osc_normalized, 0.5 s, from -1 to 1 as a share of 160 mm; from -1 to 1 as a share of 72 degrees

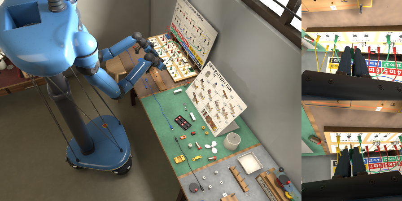R 615 39 138, 61 20 -77, -31 95 0, 10. L 615 193 137, 61 -20 -77, 31 95 0, 10. Base. Camera 59 -1056 1339, 23 56 -80, 93 -38 0

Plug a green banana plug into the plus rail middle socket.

[0.405, 0.059, -0.319, 0.000, 0.000, 0.000, 0.99, 0.405, -0.062, -0.316, 0.000, 0.000, 0.000, 0.99, 0.000, 0.000, 0.000]
